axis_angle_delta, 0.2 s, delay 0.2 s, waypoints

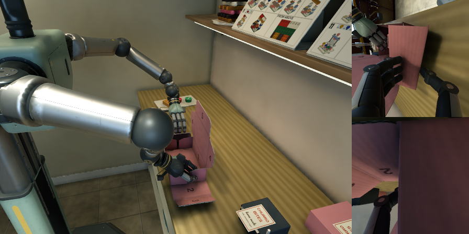R 574 -106 37, 76 1 -66, -2 100 -1, 0, tips 0 -8 144, 23 8 147, 0 7 146, -23 6 146. L 568 170 84, 1 -75 -66, -2 66 -75, 36, tips 0 30 144, 23 -26 146, 0 -24 146, -23 -24 146. Base. Camera 362 -772 730, 17 85 -50, 98 -20 0

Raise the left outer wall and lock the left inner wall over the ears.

right position: 0.1 0.0 -1.3; rotation: -0.01 -1.00 0.02 2.5; thumb: 0.0 1.1 -0.5; index: 0.0 -0.8 -0.3; middle: 0.0 -0.7 -0.3; ring: 0.0 -0.4 -0.2
left position: 0.3 -4.8 0.1; rotation: 1.00 0.02 -0.04 12.2; gripper: 2.9; thumb: 0.0 -0.6 0.0; index: 0.0 0.1 0.0; middle: 0.0 0.1 0.0; ring: 0.0 0.2 0.0
base: 0.0 0.0 0.0
